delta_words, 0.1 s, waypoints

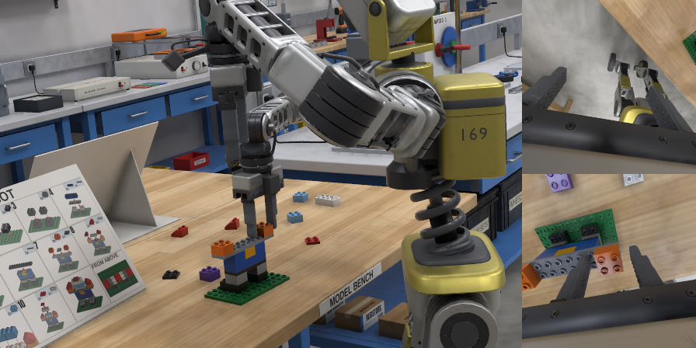R -41 515 1721, 0 100 0, 62 0 78, 55. L -56 249 1278, 0 100 0, 9 0 100, 110. Base. Camera 628, -2 23 97, 100 8 0

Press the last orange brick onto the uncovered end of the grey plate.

R right 0 tipaway 0 close 1 L up 1 B500500500
